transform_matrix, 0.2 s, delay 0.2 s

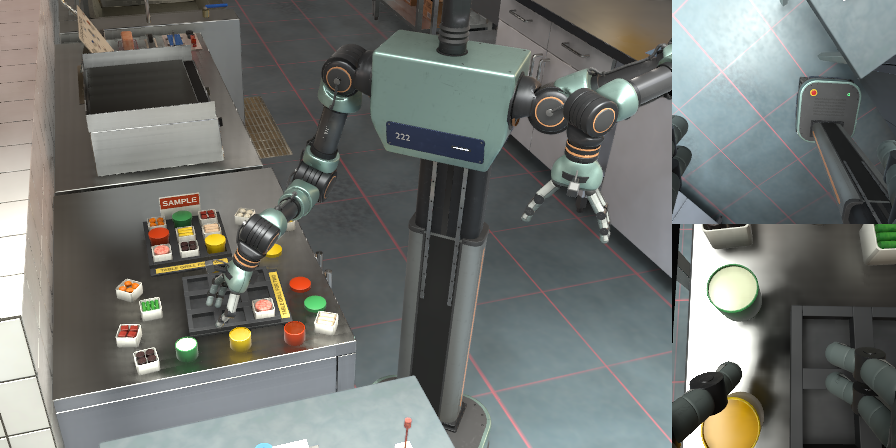R 456 -394 77, 27 -38 -89, -75 -66 5, 58, tips 0 -38 145, 12 37 147, -12 37 147. L 315 326 442, 0 0 -100, 0 -100 0, 126, tips 0 75 145, 12 -74 147, -12 -74 147. Base. Camera 1610 400 1226, -77 -33 -55, -40 91 2
right matrix: 0.602 -0.750 0.273 0.456 -0.651 -0.659 -0.375 -0.394 0.462 0.048 -0.886 0.077; gripper: 0.058; thumb: 0.000 -0.038 0.145; index: 0.012 0.037 0.147; middle: -0.012 0.037 0.147
left matrix: 1.000 0.000 -0.002 0.315 0.000 -1.000 0.000 0.326 -0.002 0.000 -1.000 0.442; gripper: 0.126; thumb: 0.000 0.075 0.145; index: 0.012 -0.074 0.147; middle: -0.012 -0.074 0.147
base: 0.000 0.000 0.000

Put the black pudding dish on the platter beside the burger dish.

right matrix: 0.636 -0.718 0.283 0.541 -0.640 -0.695 -0.326 -0.446 0.431 0.026 -0.902 0.077; gripper: 0.059; thumb: 0.000 -0.039 0.146
left matrix: 1.000 0.000 -0.001 0.314 0.000 -1.000 0.000 0.327 -0.001 0.000 -1.000 0.442
